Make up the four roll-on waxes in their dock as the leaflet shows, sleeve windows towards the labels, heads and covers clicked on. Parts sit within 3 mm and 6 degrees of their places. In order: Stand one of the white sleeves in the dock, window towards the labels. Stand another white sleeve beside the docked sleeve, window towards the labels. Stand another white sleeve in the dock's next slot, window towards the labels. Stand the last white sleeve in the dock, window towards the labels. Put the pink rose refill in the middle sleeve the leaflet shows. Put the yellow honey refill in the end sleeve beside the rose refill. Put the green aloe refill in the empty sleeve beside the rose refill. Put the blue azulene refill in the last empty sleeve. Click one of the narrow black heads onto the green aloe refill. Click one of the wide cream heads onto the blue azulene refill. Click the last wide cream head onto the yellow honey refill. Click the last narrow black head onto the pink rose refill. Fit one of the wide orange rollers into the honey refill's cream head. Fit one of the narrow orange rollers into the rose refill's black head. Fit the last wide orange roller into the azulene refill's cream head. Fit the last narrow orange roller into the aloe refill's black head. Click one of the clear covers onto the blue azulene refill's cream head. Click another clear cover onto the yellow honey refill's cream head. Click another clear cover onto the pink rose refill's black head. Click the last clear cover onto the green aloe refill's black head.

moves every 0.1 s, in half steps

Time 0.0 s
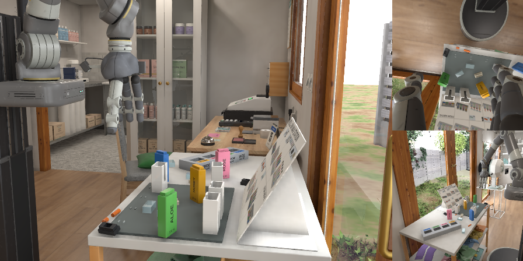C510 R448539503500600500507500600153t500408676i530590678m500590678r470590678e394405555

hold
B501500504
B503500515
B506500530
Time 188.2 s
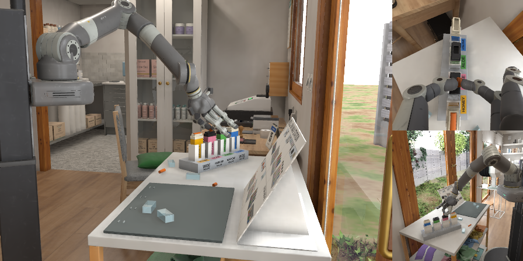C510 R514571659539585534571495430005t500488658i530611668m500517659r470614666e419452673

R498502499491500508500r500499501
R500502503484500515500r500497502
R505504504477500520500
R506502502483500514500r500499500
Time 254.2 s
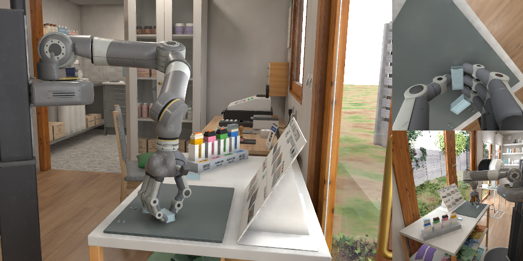C510 R476603506497600498414496449022t500476675i530519678m500522677r470521677e474497599

hold
R500480500
R500460500
R500452500
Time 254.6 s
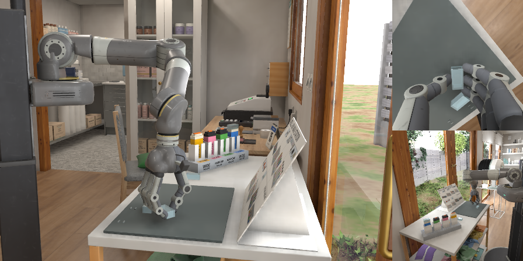C510 R476599506497600498414496449022t500476675i530519678m500522678r470521678e474494600

R498458499
R500474500
hold
R500500500
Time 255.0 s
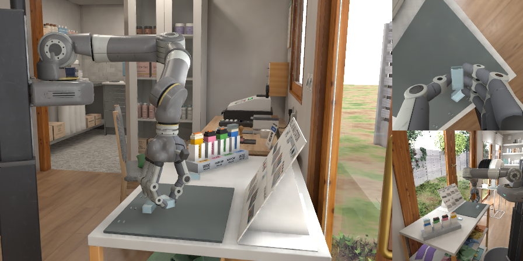C510 R476593506497600498414496449022t500476675i530519678m500522678r470521678e474489601

hold
R500498503
R502486520500498500500
R506474542500496500500e495482549
R513466574498486499500e489474577
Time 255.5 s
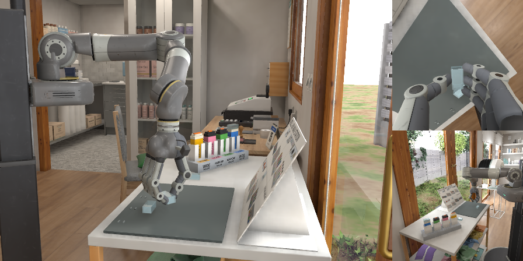C510 R477590511497600498415496448022t500476675i530519678m500522678r470521678e474487605

R516462601498476499500t500515495m500491497r500492497e480462601
R518462615497464500500
R518466618496456502500t500517494i500490497m500490497r500491497
R518468618496452502500t500519492i500489496m500489496r500490496
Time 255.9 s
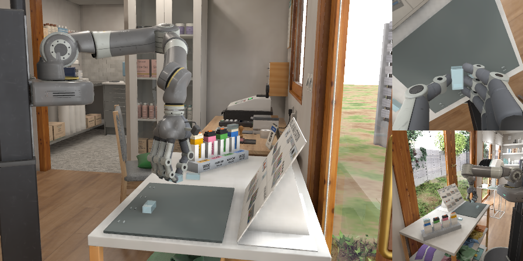C510 R481582535499600494431495428022t500476675i530519678m500521678r470521677e467478630

R516470619497448503500t500520492i500488496m500488496r500489496e442460605
R516472619497448503500e433464603
R519472619496450502500e427466595
R519472619496450502500e420466587
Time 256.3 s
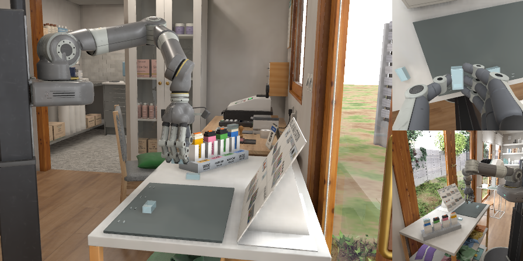C510 R485575561501600490464491407022t500477675i530518678m500521678r470520677e452470653

R519472619496450505500e417468579
R516474619496450505500e415472572
R518474621495450503500e413472562
R519476619495450503500e415478554
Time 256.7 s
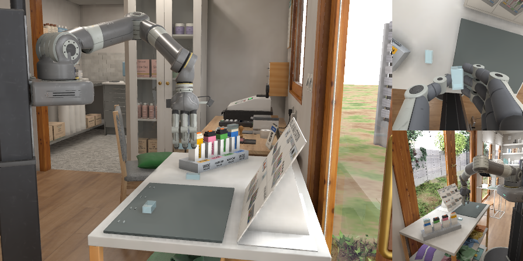C510 R489569587503599487502487401022t500477675i530518678m500521678r470520677e432463670

R519476619495450506500t500518493i500490496m500489496r500491497e419482546
R519476619495450506500t500519492i500489496r500490497e423484537
R520478622495450506500t500520492m500488496
R518480621493452505500
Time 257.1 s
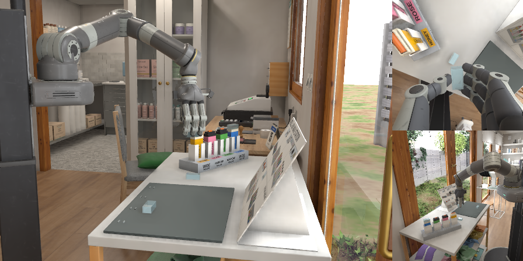C510 R493564614505599484540483410022t500477675i530518678m500521677r470520677e415460679

R518484621493454505500t500518493m500489496r500491497
R518490618495464506500t500516495i500491498m500491497r500492498e459506517
R517496612496476505500t500514495i500492498m500492497r500493498e467516517
R514508585499486502500t500515495m500491497e481518513
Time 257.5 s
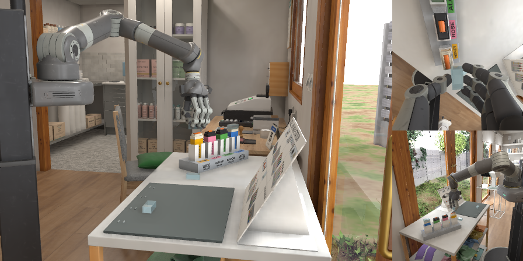C510 R497562640506598480564481425022t500476675i530518678m500521678r470520678e404461683

R507516553t500514495m500492497e494518508
R503512524t500516494i500491497m500491497r500492498e500510503
Rt500514495i500492497m500492497r500493498e502504501
hold
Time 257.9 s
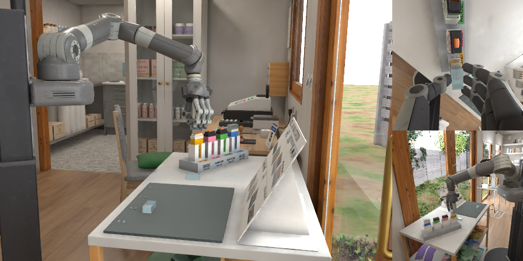C510 R498564647507598480565481427022t500476675i530518678m500521678r470520678e403463684

hold
R500510497504500498500
R500516494505500497500
R500516494503500497500
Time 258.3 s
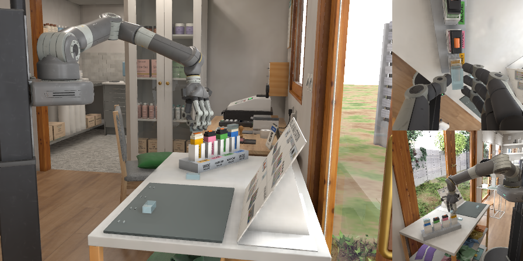C510 R498566647508598483565482426022t500476675i530518678m500521678r470520678e403463684

R498512496
R500508494
R501506490
R501504490507500501500
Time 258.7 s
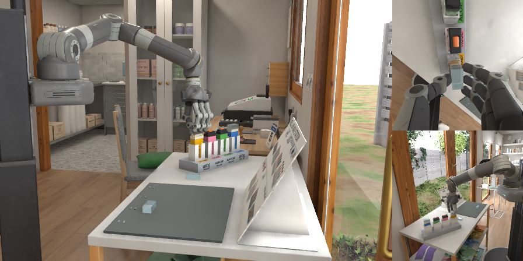C510 R498568645508598483565481426022t500476675i530518678m500521678r470520678e404464684

R501504493516500503500
R502504494519500506500
R502504494516500506500t500515494m500491497
R501510498510500503500t500514495
